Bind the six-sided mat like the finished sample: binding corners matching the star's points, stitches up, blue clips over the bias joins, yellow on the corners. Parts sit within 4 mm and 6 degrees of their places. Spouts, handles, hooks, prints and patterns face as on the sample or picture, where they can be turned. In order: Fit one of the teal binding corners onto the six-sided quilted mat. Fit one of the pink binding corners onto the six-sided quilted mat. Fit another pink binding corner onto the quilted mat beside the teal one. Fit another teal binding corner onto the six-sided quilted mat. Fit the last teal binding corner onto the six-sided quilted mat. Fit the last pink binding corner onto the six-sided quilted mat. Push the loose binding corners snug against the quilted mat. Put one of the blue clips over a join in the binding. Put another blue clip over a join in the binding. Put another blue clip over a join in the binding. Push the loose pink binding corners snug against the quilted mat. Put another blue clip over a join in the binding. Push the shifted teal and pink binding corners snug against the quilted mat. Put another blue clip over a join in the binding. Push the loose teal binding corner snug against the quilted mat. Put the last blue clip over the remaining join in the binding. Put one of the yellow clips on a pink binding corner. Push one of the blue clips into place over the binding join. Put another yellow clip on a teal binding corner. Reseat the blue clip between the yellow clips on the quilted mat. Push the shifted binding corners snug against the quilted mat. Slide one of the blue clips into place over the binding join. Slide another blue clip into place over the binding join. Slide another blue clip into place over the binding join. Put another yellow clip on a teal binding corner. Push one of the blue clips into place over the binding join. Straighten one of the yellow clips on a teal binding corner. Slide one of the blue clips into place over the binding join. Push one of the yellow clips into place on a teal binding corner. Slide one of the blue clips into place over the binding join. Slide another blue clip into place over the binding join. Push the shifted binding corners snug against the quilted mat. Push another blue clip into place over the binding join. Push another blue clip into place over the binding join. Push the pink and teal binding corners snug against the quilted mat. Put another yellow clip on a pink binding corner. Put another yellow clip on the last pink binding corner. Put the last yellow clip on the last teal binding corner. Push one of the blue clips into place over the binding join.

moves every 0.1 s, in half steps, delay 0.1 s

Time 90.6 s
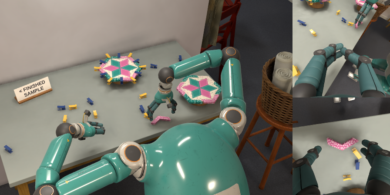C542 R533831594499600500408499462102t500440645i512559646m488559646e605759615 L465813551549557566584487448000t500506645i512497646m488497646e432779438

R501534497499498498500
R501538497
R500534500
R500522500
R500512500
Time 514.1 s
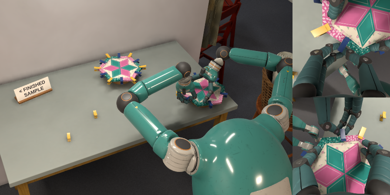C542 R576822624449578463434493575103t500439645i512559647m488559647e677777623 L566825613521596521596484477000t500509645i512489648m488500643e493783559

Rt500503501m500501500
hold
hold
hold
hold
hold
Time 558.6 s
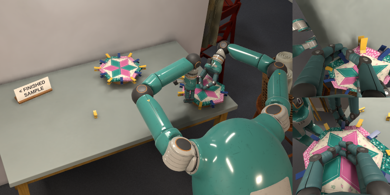C542 R586822636454557432422511562000t500491644i512501646m488499642e669786626 L566825615500600500488500599000t500508645i512496645m488490648e509780569

L502502499500492500500
L501500502500494500500
L501500502500494500500
L503502501500492500500
L503502501500492500500
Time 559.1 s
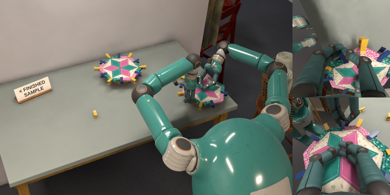C542 R586822636454557432422511562000t500491644i512501646m488499642e669786626 L566825615501600500481500598000t500508645i512497644m488491647e509780569

L503502501501494502500
L502500499501492502500
L502500499500492500500
L501502502500494500500
L501502502500496500500
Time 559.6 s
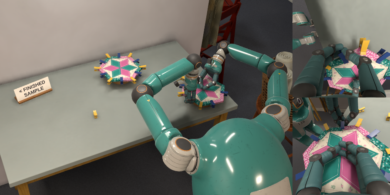C542 R586822636454557432422511562000t500491644i512501646m488499642e669786626 L567825614500600500475500597000t500508645i512497644m488491647e509780569

hold
hold
R506502499 Lm500509496
R506480499t500497500i500504500m500511505 Lt500497498i500496501m500504498
R504478498t500491501i500512501m500516504 Lt500507500i500488502m500495499
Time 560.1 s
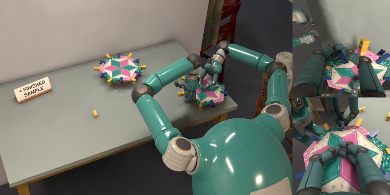C542 R586822636454557432422512562000t500491644i512501646m488500643e669786626 L567826614501600499473501596000t500508645i512497644m488491647e509780569

Rt500488501i500516501m500517502 L498500496t500515500i500482502m500489499
Rt500490501i500514501 L492500489t500515500m500487499
Rt500495501 L483500482500498500500m500490500
Rm500503500 L478496476502492499500t500504500
L479488473504484498500i500498500e466488480
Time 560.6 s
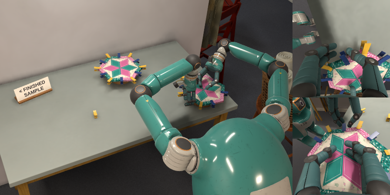C542 R587819636455557432422513562022t500479645i512517647m488519647e670785626 L565825612500600500473500596025t500522645i512480646m488480646e506780567

Rt500501500m500499500 L490478478504468495500
L504474486506452490500
L516474496507442487500
Rt500501500 L520478503506436485500
L523486508507434483500
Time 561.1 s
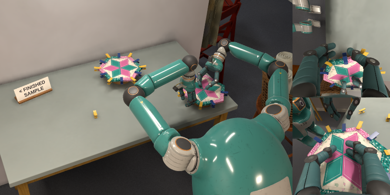C542 R587819636455557432423513562022t500480645i512518647m488519647e670785626 L564819608507600507438499578028t500523645i512478647m488478646e500777563

L524494510506434481500
R498500501 L524498510503436480500e497504499
L525498512502434478500e496498497
L523498513501434477500
L523498513500436475500
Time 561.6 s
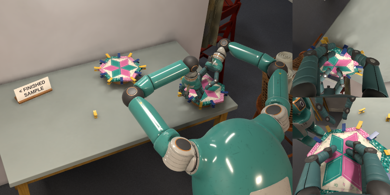C542 R587819636455557432422513562021t500480645i512518647m488519647e670785626 L571817611517597518405512528028t500523645i512478647m488478646e498778562

L521500514497438474500
L521498514496438472500
L521498514495438471500
L521500514495438469500
L520498516495438469500
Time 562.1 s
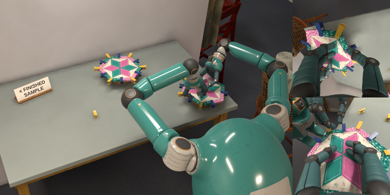C542 R587819636455557432422513562021t500480645i512518647m488519647e670785626 L577817615528592528411536472028t500523645i512478647m488478646e497782562

L519498519492440468500
L518498517490442465500e497516499
R502500504 L517500518489442463500e496514497
R507492517507496501500 L515500519487442464500e500520500
R512486535517492502500 L516498521486444462500e500524500
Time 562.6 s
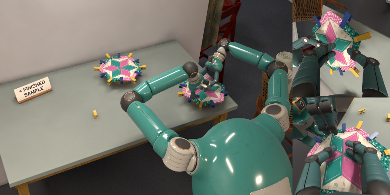C542 R587819637455558432422512562021t500480645i512518647m488519647e669784626 L582816620538585538453553429028t500523645i512478647m488478646e497786562

R510490552531484503500 L516500521485446460500
R505494563544476506500 L514498522485446460500
R496496564552468504500 L514498522484448458500
R489498563554464503500 L512498523483448457500
R471498556552460499500e434468504 L510500522481450456500
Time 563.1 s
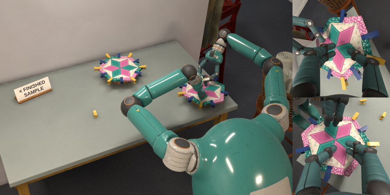C542 R589817650463575445413492548021t500480645i512518647m488519647e661781628 L586816625545576546507549413028t500523645i512478647m488478646e498793562

R459498550553458496500 L511500524481452456500
R442498540549458494500 L509500525480454454500
R430500534548456492500 L506500524479454452500
R416502525544456490500 L503502523480458454500
R408504518541458487500 L503502523481462456500
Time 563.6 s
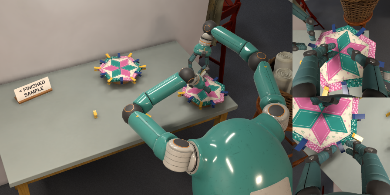C542 R577817663482595474402483505021t500480645i512518647m488519647e641774628 L589815632553565554559518421028t500523645i512478647m488478646e499804562

R409512513534462486500 L502504520483468464500
R418522508529466487500 L500506513487478471500
R445528503520476491500 L499512507493488483500
R471530497512486493500 L499520503
R498524492507494496500 L503516501
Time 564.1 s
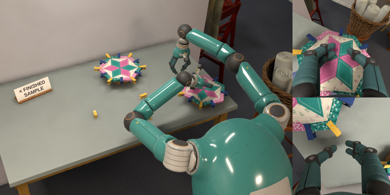C542 R556822667498600500405499468021t500480645i512518647m488519647e615773621 L589817636557557559578486438028t500523645i512478647m488478646e501814560

R510518485e534496516
R510508490
hold
hold
hold
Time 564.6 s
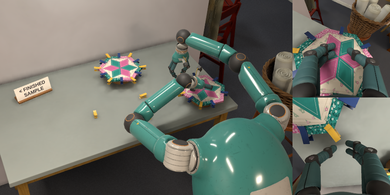C542 R557825665500600503406501467021t500480645i512518647m488519647e620773623 L589818636557557559578487438028t500523645i512478647m488478646e501814560

hold
hold
L499498498
hold
R502500499
hold
